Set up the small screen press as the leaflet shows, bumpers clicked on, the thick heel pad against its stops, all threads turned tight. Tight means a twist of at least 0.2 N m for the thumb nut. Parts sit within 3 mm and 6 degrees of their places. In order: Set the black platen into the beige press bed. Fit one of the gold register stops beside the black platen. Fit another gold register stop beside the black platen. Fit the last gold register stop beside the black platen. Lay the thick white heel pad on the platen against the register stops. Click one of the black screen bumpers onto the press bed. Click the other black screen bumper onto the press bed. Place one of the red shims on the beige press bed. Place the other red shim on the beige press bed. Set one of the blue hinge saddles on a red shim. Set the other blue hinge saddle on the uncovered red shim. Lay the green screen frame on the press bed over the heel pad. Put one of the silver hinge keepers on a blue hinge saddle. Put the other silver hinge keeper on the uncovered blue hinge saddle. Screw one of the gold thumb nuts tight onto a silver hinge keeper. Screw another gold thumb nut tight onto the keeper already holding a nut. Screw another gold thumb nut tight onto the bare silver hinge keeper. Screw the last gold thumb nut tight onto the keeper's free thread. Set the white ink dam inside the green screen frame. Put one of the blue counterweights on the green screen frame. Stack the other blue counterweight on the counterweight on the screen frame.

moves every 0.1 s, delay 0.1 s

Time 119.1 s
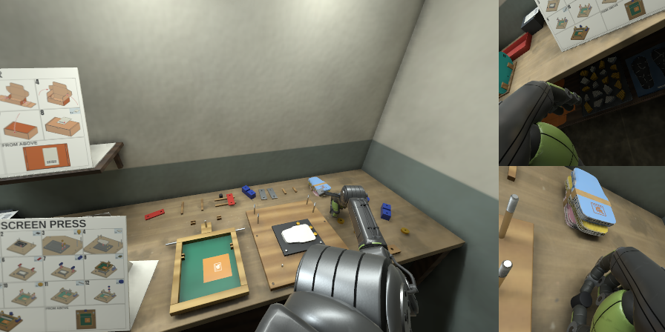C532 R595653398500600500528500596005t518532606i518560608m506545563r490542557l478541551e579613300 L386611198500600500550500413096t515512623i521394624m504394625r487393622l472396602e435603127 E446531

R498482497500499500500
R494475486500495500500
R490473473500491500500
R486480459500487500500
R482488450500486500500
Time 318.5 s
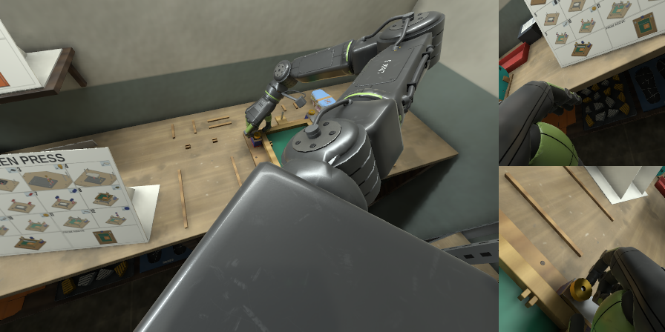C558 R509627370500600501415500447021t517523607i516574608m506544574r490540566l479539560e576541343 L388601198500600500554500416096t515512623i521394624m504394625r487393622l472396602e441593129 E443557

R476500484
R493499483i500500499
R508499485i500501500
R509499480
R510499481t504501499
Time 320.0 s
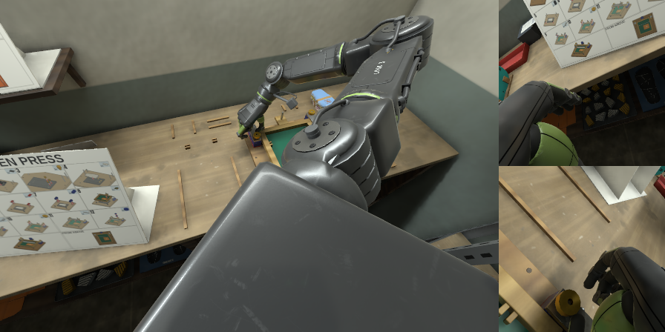C558 R502628366500600501415500447020t517522606i517571607m506544574r490540566l479539560e573542344 L388601197500600500554500416096t515512623i521394624m504394625r487393622l472396602e440593129 E443557

R510499480
R510500481t504500500i500501500
R520499495t505502500
R522498511
R506499516t500501500
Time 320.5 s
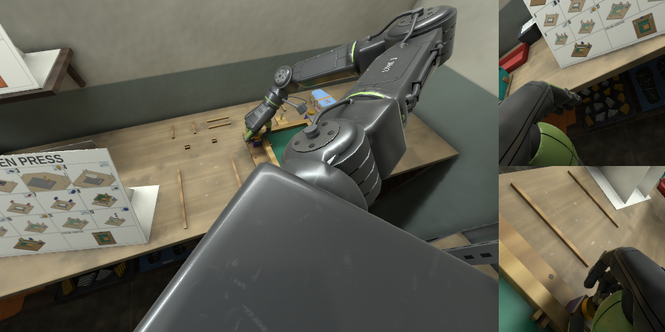C558 R511628363500600501415500447021t517522607i517572607m506544574r490540566l479539560e577538341 L388601197500600500554500416096t515512623i521394624m504394625r487393622l472396602e440593129 E443557

R491501515
R491500520i500498500
R491499517i500497500
R479500500i500496500
R475500484
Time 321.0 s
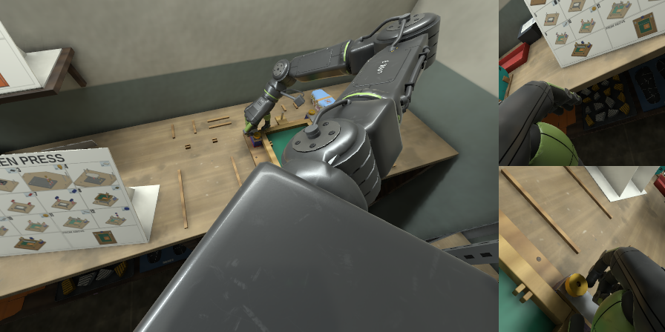C558 R508628370500600501415500447021t517522607i517572608m506544574r490540566l479539560e575541343 L388601197500600500554500416096t515512623i521394624m504394625r487393622l472396602e440593129 E443557

R493499483
R509499485i500501500
R510499480
R510499481
R519499496t504503499
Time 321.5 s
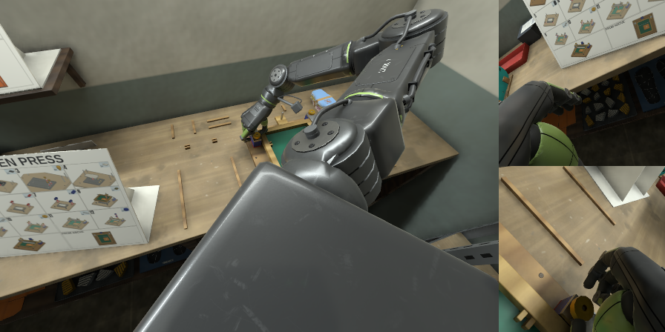C558 R506628362500600502415501447023t515520608i517572608m506544574r490540566l479539560e576540341 L388601197500600500554500416096t515512623i521394624m504394625r487393622l472396602e440593128 E443557

R522499512
R506499516
R490500515t499500500
R491500521t499499500
R491499517i500497499
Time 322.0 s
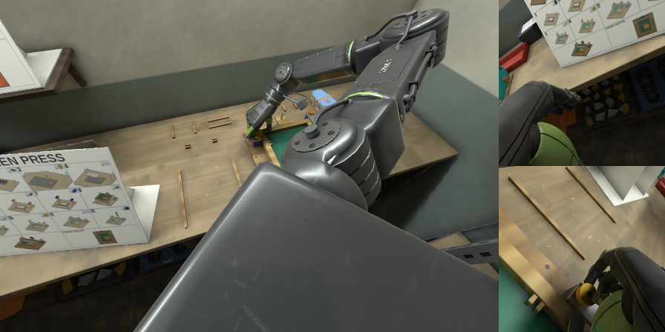C558 R509628367499600501415500447021t517523606i517574608m506544574r490540566l479539560e576539342 L388601198500600500554500416096t515512623i521394624m504394625r487393622l472396602e440593129 E443557

R480500499i500496499
R476500484
R493499483i500500501
R508498485i500501500
R509499480t502501500
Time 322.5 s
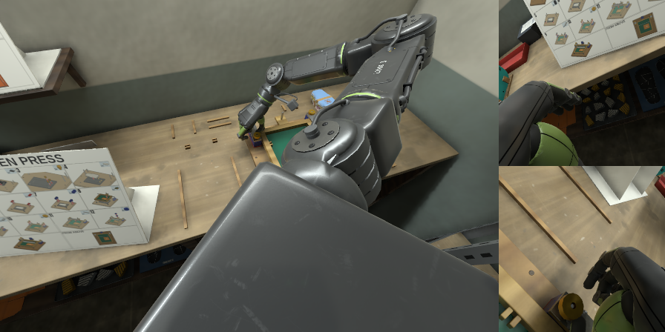C558 R504628365500600502415501447021t514521607i517571608m506544574r490540566l479539560e574542344 L388601197500600500554500416096t515512623i521394624m504394625r487393622l472396602e441593129 E443557

R503499478
R498499483t505503499
Rt502504498
R497499498
Rt500504498
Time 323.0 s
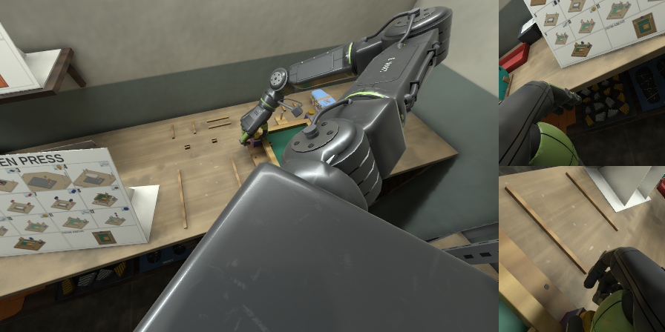C558 R505628359500600501415500447023t519520607i517572607m506544574r490540566l479539560e576539342 L388601197500600500554500416096t515512623i521394624m504394625r487393622l472396602e440593129 E443557

Rt499504498
Rt498504499
hold
R499499501t497503499
R512499509500501500500t497503499
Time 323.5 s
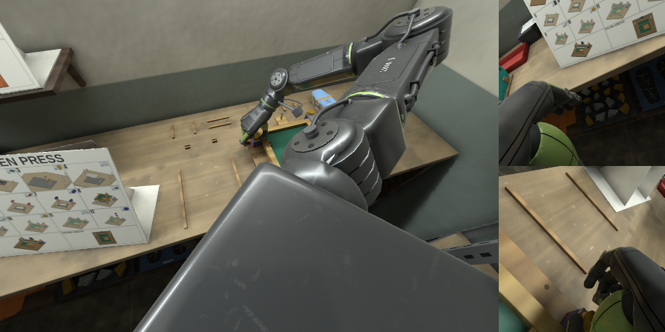C558 R506628359499600501415500447021t519522606i517572607m506544574r490540566l479539560e576539341 L388601197500600500554500416096t515512623i521394624m504394625r487393622l472396602e440593129 E443557

R526499518
R518499519500501500500t498501500
R496499514t500498501
R489499517i500498500
R493499522t501498501
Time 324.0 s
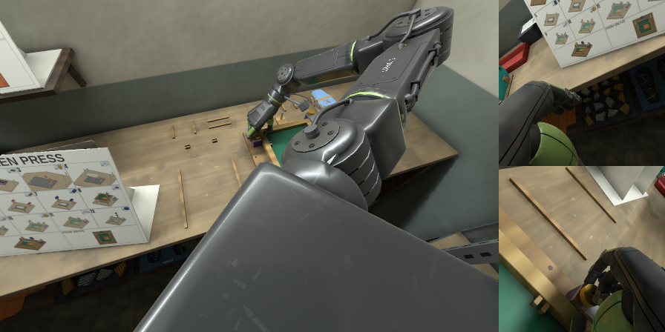C558 R510628366499600501415500448020t516524606i517574608m506544574r490540566l479539560e577539341 L388601198500600500554500416096t515512623i521394624m504394625r487393622l472396602e440593129 E443557

R486500510i500496499
R474500491i500495499
R482499483i500498500
R503499484i500501500
R511499483i500501500
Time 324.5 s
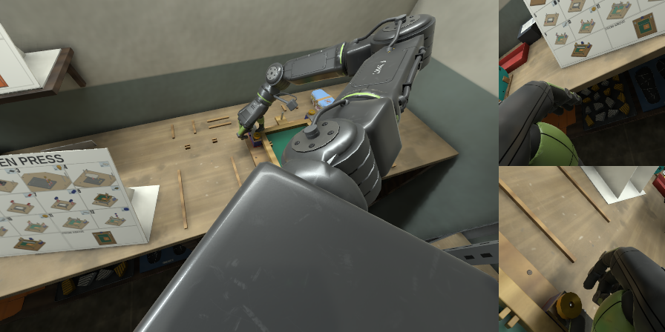C558 R503628366499600502414500448020t515522607i517570608m506544574r490540566l479539560e574542344 L388601197500600500554500416096t515512623i521394624m504394625r487393622l472396602e440593129 E443557

R507499478
R513499488t504501499
R523499506
R516499516t501501499
R496499514
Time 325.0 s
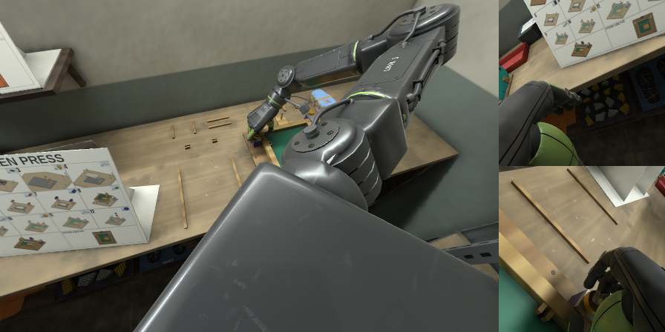C558 R512628364499600501414500448021t517522606i517572608m506544574r490540566l479539560e578537340 L388601197500600500554500416096t515512623i521394624m504394625r487393622l472396602e440593129 E443557

R489500517t499500500
R493500523
R486500511
R473500491i500496499
R482499482
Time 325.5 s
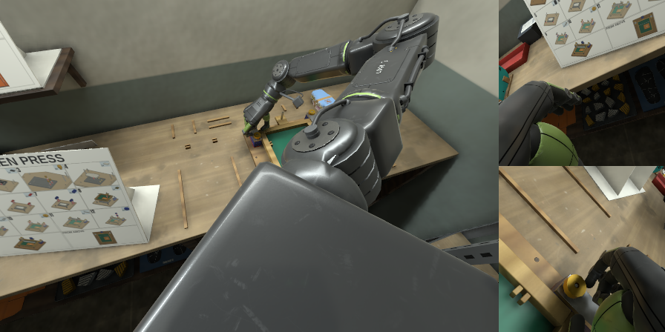C558 R506628369500600501414500448021t517522606i517572608m506544574r490540566l479539560e574541343 L388601197500600500554500416096t515512623i521394624m504394625r487393622l472396602e440593129 E443557

R503499484
R511499484
R507499479t503501500
R514499488t504502500e509495492
R524499505t504504499i500501500
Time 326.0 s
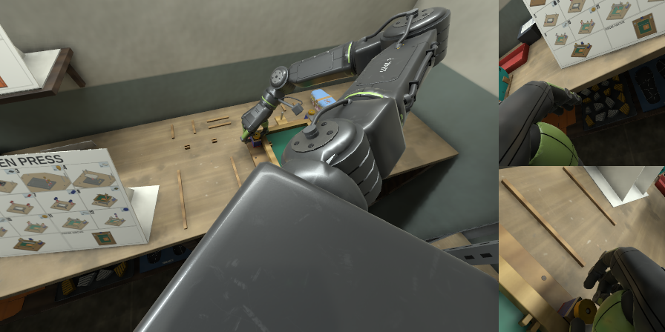C558 R506628361499600501415500448023t516520607i517571607m506544574r490540566l479539560e576539341 L388600197500600500554500416096t515512623i521394624m504394625r487393622l472396602e440593129 E443557

R516499516t501502499
R496499514
R488499517t499500500i500499500
R493500523
R486500511i499496500
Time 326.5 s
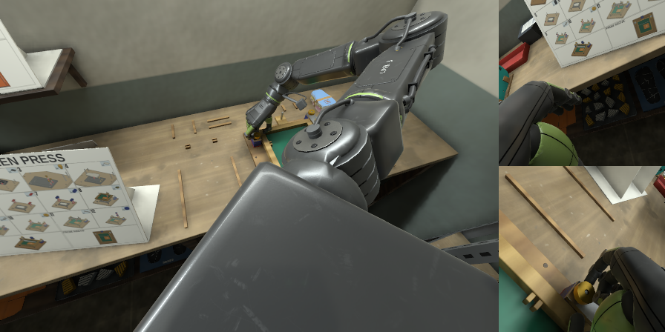C558 R509628368499600501415500448021t517523606i517575608m506544574r490540566l479539560e576540342 L388601198500600500554500416096t515512623i521394624m504394625r487393622l472396602e440593129 E443557

R474500491
R482499482
R502499484i500500499
R511499483i500501500
R508499478i500501500
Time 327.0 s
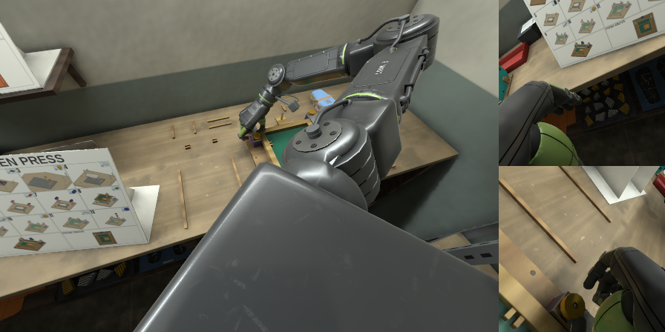C558 R505628365500600502414501448021t514522607i517571607m506544574r490540566l479539560e575542343 L388601197500600500554500416096t515512623i521394624m504394625r487393622l472396602e441593129 E443557

R514499487
R524499505t503502499
R516499516
R496500514t500500499
R488500517t499500500
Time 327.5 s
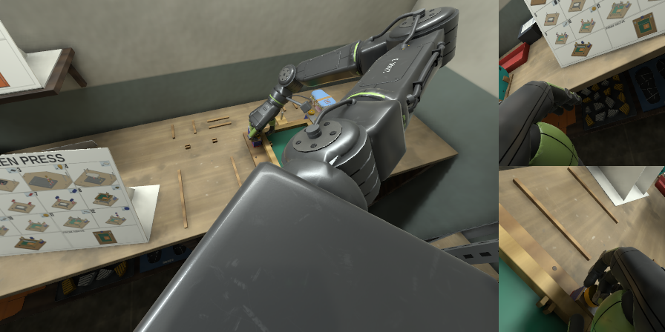C558 R512628365499600501415500448021t518522606i517573608m506544574r490540566l479539560e578538340 L388601198500600500554500416096t515512623i521394624m504394625r487393622l472396602e440593130 E443557

R493500523
R486500511i500497499
R474500491i500496499
R482499482
R503499484
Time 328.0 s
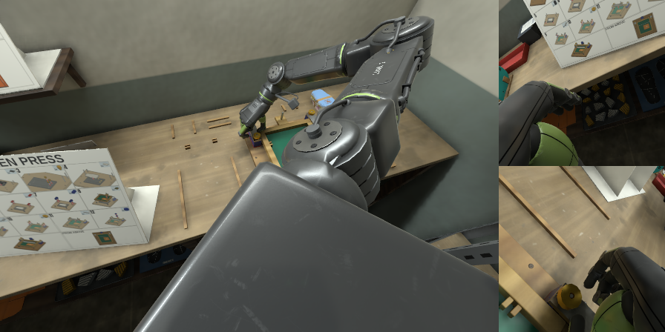C558 R503629367499600501415500448020t516522606i517571607m506544574r490540566l479539560e574543344 L388601197500600500554500416096t515512623i521394624m504394625r487393622l472396602e440593129 E443557

R511499483i500501500
R507499478t503501500i500501500
R513499489t504502499
R524499506t503503498
R516499516t501501499
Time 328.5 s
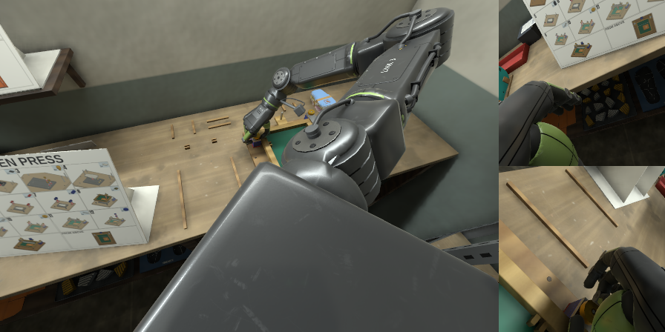C558 R509629362499600501414500448021t517522606i517572607m506544574r490540566l479539560e577539341 L388601197500600500554500416096t515512623i521394624m504394625r487393622l472396602e440593129 E443557

R496499514t499500500
R488499517
R493500523i499498500
R493500514
R489499497i500495499
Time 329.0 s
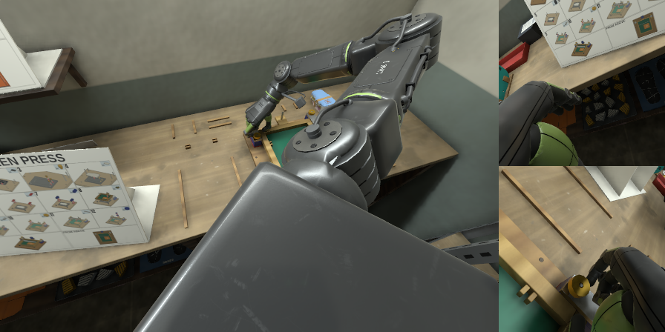C558 R509629371499600501414500448022t516522606i516573608m506544574r490540566l479539560e576541343 L388601198500600500554500416096t515512623i521394624m504394625r487393622l472396602e441593129 E443557

R492498486i500498499
R501498485i500500499
R504499490i500501500
hold
R500500499
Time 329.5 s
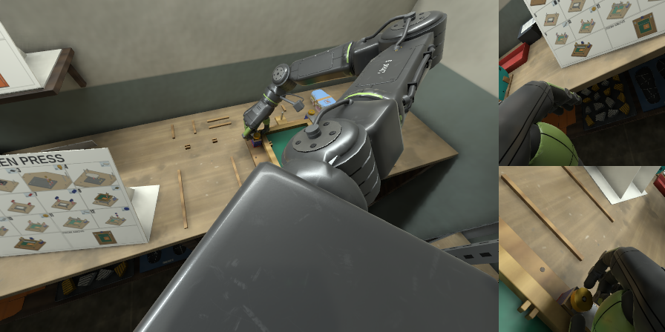C558 R508628366499600501414500448021t516522606i517571607m506544574r490540566l479539560e576540342 L388601198500600500554500416096t515512623i521394624m504394625r487393622l472396602e440593129 E443557

hold
hold
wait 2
R500498499
hold
R500499500
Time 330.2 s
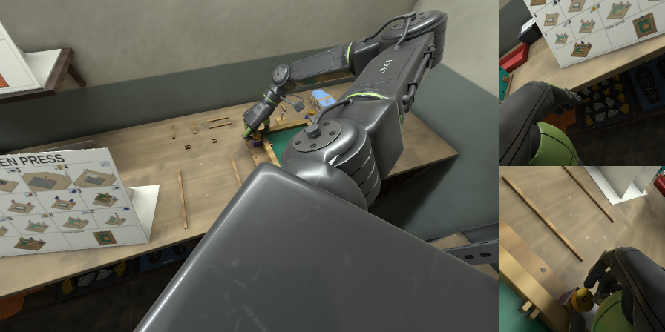C558 R508628365499600501414500448021t516522606i517571607m506544574r490540566l479539560e576540342 L388601197500600500554500416096t515512623i521394624m504394625r487393622l472396602e440593129 E443557

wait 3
R499500500t501505500i500495500
Rt501512500i501489500
Ri501489500
R500500499t500501499i500499499
R500500499t501509495i502490493m500500498r500501498l500501498
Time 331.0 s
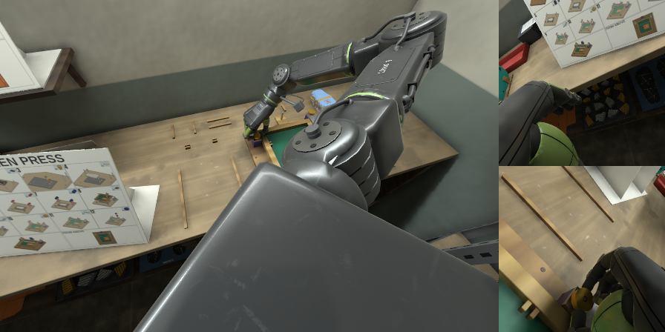C558 R508628365499600501414500448011t517529607i517565608m506544574r490540566l479539560e576540342 L388601197500600500554500416096t515512623i521394624m504394625r487393622l472396602e440593129 E443557

Rt502520489i504481487m500500497r500500497l500500497
R500500500500501500500t503524487i505477485m500500497r500500497l501500497
R500499499500508500500m500500497r500500497l501501497
R500498499500515500500t504523488i503477487m500500497r500500497l501501498
R500498500500518500500t504519491i503481491m500500497r500500497l500500498
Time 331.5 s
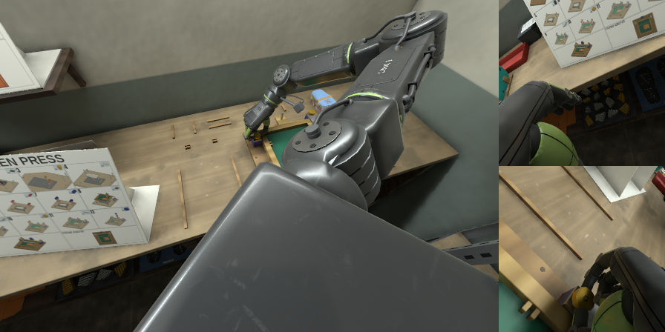C558 R508629365500600501412500452008t516531605i519564606m506544571r490540562l479539556e577540341 L388601197500600500554500416096t515512623i521394624m504394625r487393622l472396602e440593129 E443557

R500498500500518500500t504515494i502484494m500500497r500500497l500500498
R500499500500515500500t503511496i502488496m500500497l500500498
R500499500500512500500i502488495m500500497r500501497l500501498
R500500500500510500500t503511495m500500497l500501498
R500500500500510500500
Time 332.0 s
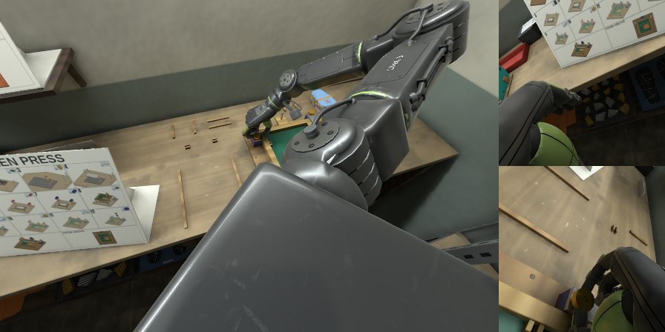C558 R508628365500600501402500480009t516530606i518564608m507544566r490540558l479540553e579536338 L388601197500600500554500416096t515512623i521394624m504394625r487393622l472396602e440593129 E443557

R500500500500510500500t503513494i503487493m500501498r499501499l500501499
R500500500500510500500t503512494m500501498l500501499
R500499500500510500500t503513494r500502499
R500499499500510500500t503511495i501488494
R500499499500509500500t503514494i501485493
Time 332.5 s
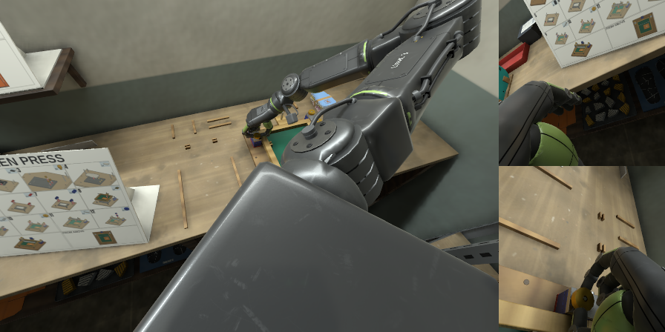C558 R508629366499600501400499498010t516530606i519564607m507545562r490542556l478542551e580533337 L388601197500600500554500416096t515512623i521394624m504394625r487393622l472396602e440593129 E443557

R500499500500509500500t504517492i502483491
R500499500500510500500t504520490i504481490
R500500500500510500500t504522488i504479488
Rt504525486i505477486
Rt505526485i505476485
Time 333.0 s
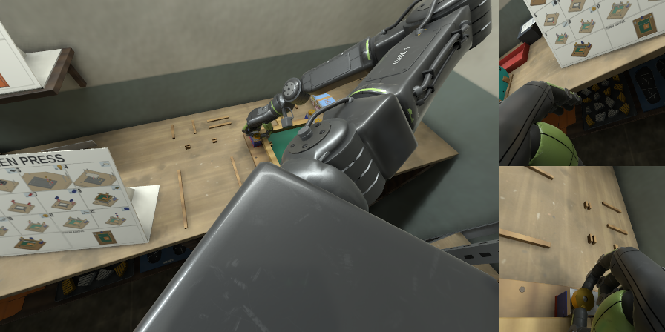C558 R508629365499600501401499515009t516530606i518564607m507545562r490543556l478542551e580529337 L388601197500600500554500416096t515512623i521394624m504394625r487393622l472396602e440593129 E443557

Rt505524487i504477486
Rt504520490i503481489m500500499r499501499
Rt504516493i503485493m500501498l500501499
Rt503512495i501488495m500501499
Rt502506497i499493497
Rt499500500i498499500m500499501r500500501l500499501
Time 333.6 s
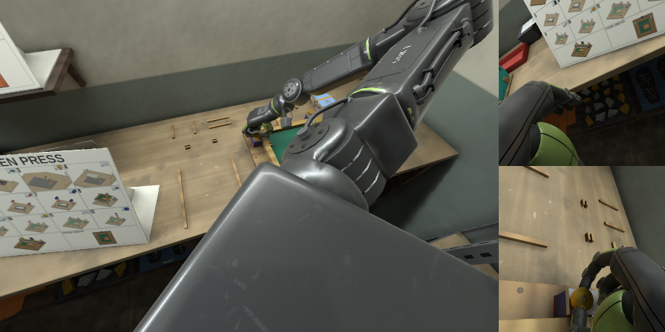C558 R508629366499600501401499517010t517530606i521564607m507546561r490544555l478543550e580529336 L388601197500600500554500416096t515512623i521394624m504394625r487393622l472396602e440593129 E443557

Rt499498500i500501500
Rt500495501i500503499
R499500500t500493501i499506499m500499503r500499502l501499502
Rt500493500i498506500m500498507r500499504l501499503
Rt500497499i498504500m500498508r500498506l501498505
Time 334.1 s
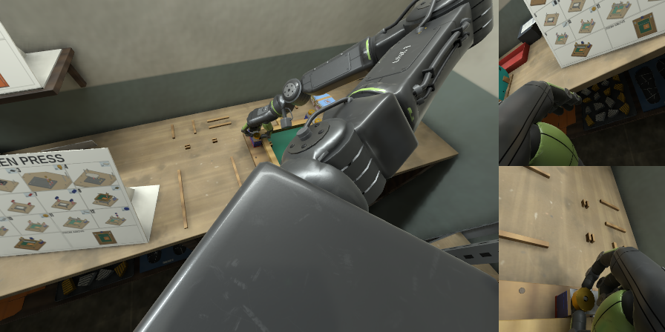C558 R508629365499600501401499517016t516525607i519568607m507545562r490543556l478542551e580529337 L388601197500600500554500416096t515512623i521394624m504394625r487393622l472396602e440593129 E443557

Ri499501500m500499507r500499503l500499503
R500499500500499500500m500501506r500498504l501498503
R499499500500496500500r500498504l501499503
R499499500500492500500
R499499500500488500500r500500502
